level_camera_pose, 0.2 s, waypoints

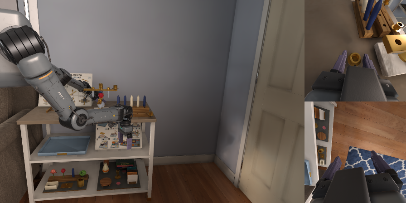R -142 556 1125, 0 100 0, 59 0 -81, 94. L -394 443 1640, 77 64 -7, -9 0 -100, 51. Base. Camera 1225, 1 24 97, 100 -5 0
R465639531500600500559500419094 L402611660577564493491500400051 B500500500

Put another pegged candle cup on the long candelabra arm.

L402611660577564493491500400017
